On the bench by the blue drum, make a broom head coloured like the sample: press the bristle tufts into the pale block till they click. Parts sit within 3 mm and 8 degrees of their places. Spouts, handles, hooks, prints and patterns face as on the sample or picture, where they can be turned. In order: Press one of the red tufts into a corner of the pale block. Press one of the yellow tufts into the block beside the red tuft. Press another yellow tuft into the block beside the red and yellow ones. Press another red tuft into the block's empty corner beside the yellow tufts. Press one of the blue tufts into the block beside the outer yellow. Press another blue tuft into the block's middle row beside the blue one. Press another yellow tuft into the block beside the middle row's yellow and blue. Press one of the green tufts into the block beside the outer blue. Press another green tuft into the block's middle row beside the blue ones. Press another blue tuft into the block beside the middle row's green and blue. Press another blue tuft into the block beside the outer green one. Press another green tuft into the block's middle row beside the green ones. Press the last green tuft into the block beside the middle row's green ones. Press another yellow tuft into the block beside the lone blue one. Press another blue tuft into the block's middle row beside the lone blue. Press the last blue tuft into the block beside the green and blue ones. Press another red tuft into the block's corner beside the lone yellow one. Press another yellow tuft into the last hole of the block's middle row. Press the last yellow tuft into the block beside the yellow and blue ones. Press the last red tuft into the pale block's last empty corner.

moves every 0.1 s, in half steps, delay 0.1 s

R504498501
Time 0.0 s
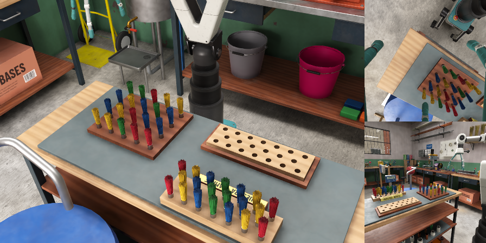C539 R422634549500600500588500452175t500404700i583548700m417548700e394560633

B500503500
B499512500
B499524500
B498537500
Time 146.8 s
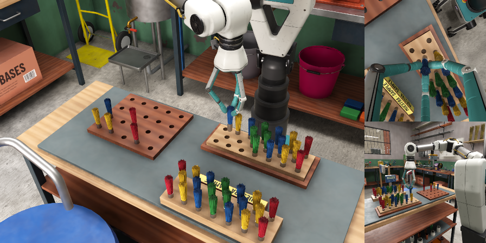C539 R527668464502600500600498496014t500487698i511507699m488507699e469583531

hold
R511512498
hold
hold
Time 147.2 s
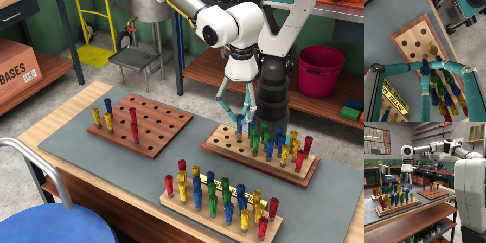C539 R532673461502600500600498496014t500487698i511507699m488507699e472585526

hold
hold
R502504500
R502510500500500498500
R502514500
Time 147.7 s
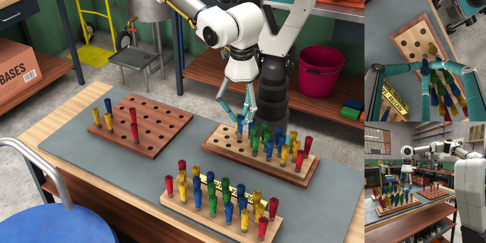C539 R532674461502600500600498496014t500487698i511507699m488507699e472585526

R502518500t500517494m526485487
R504522501
R504526501
R504528501
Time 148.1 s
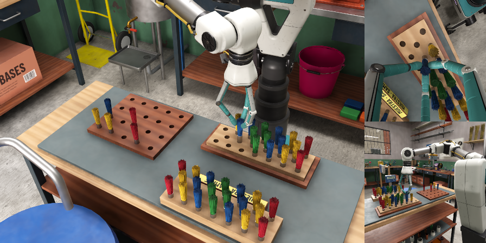C539 R532678461503600500600497496014t500487698i511506699m488507698e471587526

R502528500i473486488
R502526500
R502526500
R502526500
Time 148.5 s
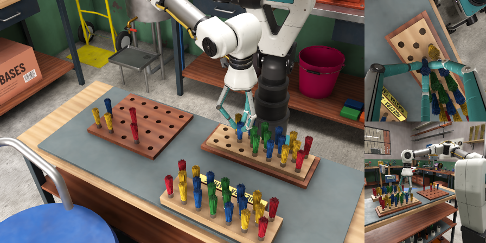C539 R532680461503600499600497496013t500487698i511506698m489507698e471588525

Rt500519493i474485488m524485489
hold
hold
R502512500t500509497i487493495m513493495
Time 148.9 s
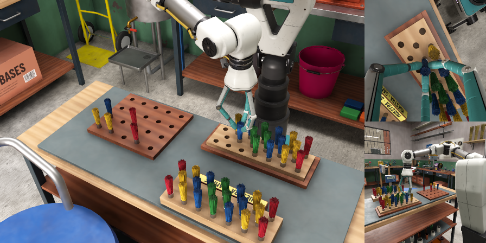C539 R532680461503600499600497496013t500487697i511506698m489507697e471589525

R502502500t500500501i500500501m500500501
R502500500t500499500i501500500m499500500
R502498500t500498500i501501500m499500500
R502492502t500498500i501501500m499501500
R504484503t500498500i501501500m498501500
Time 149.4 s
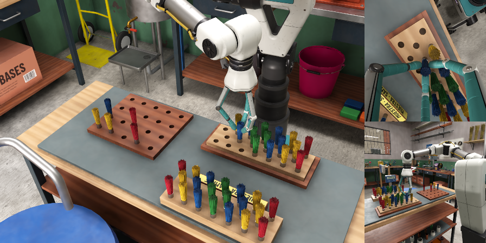C539 R532681461503600500600497496018t500485698i513507699m487508698e471589525

R504474503t500498500i501501500
R500460502t500500499
R486446508500500502500t500499500i503502500m499501500
R464438515t500498501i503502500m498501501
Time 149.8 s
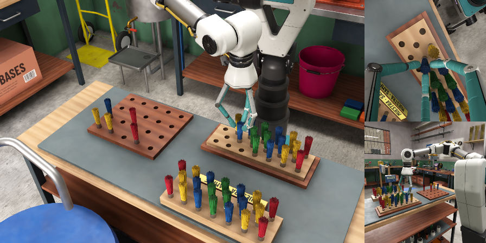C539 R532677461503600500600497496021t500483698i514508699m485509698e471587526

R429448529t500497502i503502501m498501501
R396468543t500497502m497501501e434496577
R374484551t500498501e423504591
R363494555i501500500e422512599
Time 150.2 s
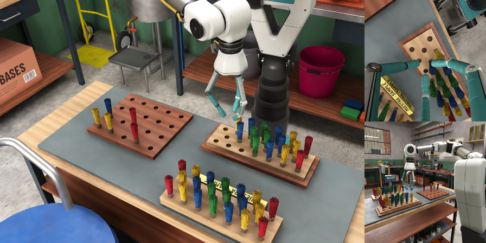C539 R523669464502600499600498496027t500480699i518511699m483510699e465584533

R361496556t500499500
R361498556502500502500
R361498556
R361498556
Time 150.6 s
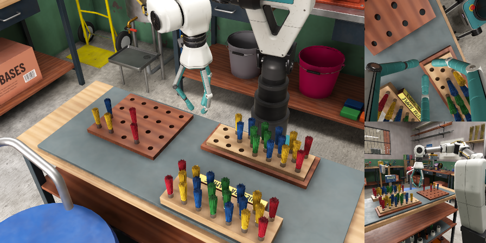C539 R501669473503600499600497496030t500479700i519511699m482510699e453586549

R361498556e450528598
R361500556e457528595
R359498556e463526593
R361498556
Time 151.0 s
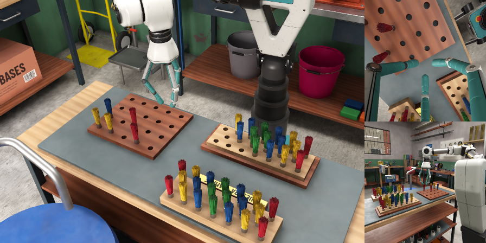C539 R478669481502600500600498496030t500479700i519511699m482510699e445591565

R361498556501500504500
R359498556
R361498556
R361500556
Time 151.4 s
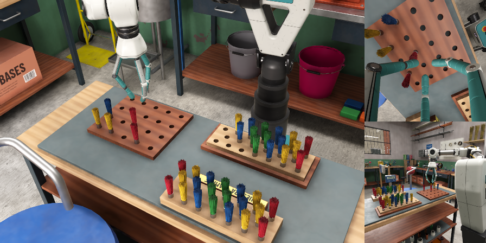C539 R453669491501600500600499496030t500479700i519511699m482510699e440596581

R376508551e489524555
R393518544
R429528529
R460532517
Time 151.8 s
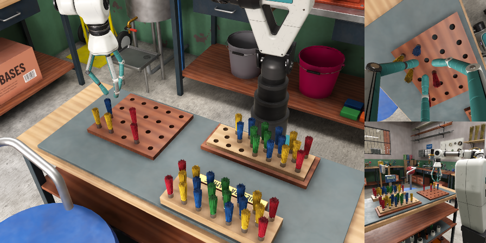C539 R433671499501600500600499496030t500479700i519511699m482510699e438600589

R484526507
hold
R502504500500500502500
R504498501
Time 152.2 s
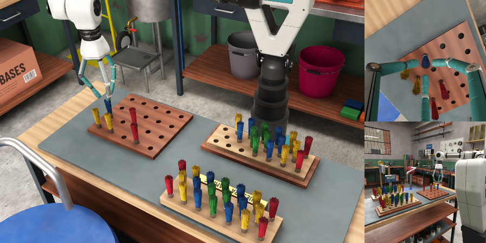C539 R429675500501600500600499496030t500479700i519511699m482510699e438601589

hold
hold
hold
R504508501
R504520503
